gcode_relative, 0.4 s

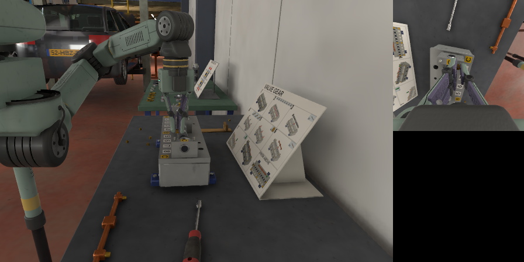R 540 104 203, 1 0 -100, -98 -19 -1, 6. Base. Camera 538 -560 418, 8 94 -33, 100 -8 2

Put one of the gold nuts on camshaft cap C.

G91 G1 X-5.2 Y3.5 Z-7.1 A0.2 B0.1 C5.1 S0.0
